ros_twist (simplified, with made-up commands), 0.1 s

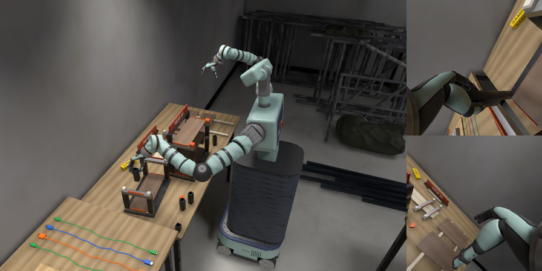R 469 -309 470, -1 0 -100, 100 0 -1, 81, tips 13 -10 103, 18 89 104, 3 90 105. L 597 492 250, -5 44 -90, -99 -11 0, 20, tips 13 -24 104, 17 -57 105, 3 -57 105. Base. Camera -112 1479 1336, 26 -77 -59, -94 -34 1

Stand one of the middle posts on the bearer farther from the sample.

right_twist: {linear: {x: -0.006, y: 0.001, z: 0.002}, angular: {x: 0.00, y: 0.00, z: 0.00}}
right_gripper: {position: 0.081}
right_thumb: {thumb_x: 0.000, thumb_y: 0.000, thumb_z: 0.000}
right_index: {index_x: 0.000, index_y: 0.000, index_z: 0.000}
right_middle: {middle_x: 0.000, middle_y: 0.000, middle_z: 0.000}
left_twist: {linear: {x: 0.083, y: 0.112, z: 0.040}, angular: {x: -0.01, y: 0.00, z: 0.05}}
left_gripper: {position: 0.005}
left_thumb: {thumb_x: 0.000, thumb_y: 0.000, thumb_z: 0.000}
left_index: {index_x: 0.000, index_y: 0.000, index_z: 0.000}
left_middle: {middle_x: 0.000, middle_y: 0.000, middle_z: 0.000}
cmd_vel: {linear: {x: 0.000, y: 0.000}, angular: {z: 0.00}}
